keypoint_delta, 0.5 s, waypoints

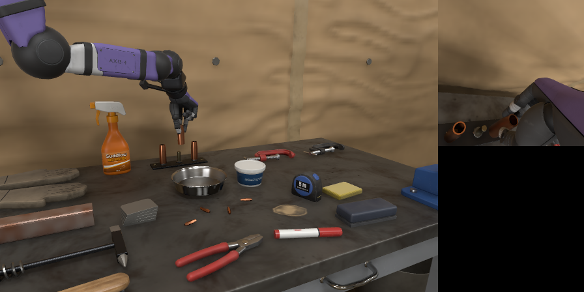R -125 216 963, 0 100 -1, 24 1 97, 12, tips 15 33 122, 24 61 123, 6 60 123, -8 28 64, -17 31 56. Base. Camera 1240, 0 27 96, 100 0 0

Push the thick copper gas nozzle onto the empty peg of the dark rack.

R494509502500501517494500493t501512496i499494499m500494497r500500499l501500502 B500500500
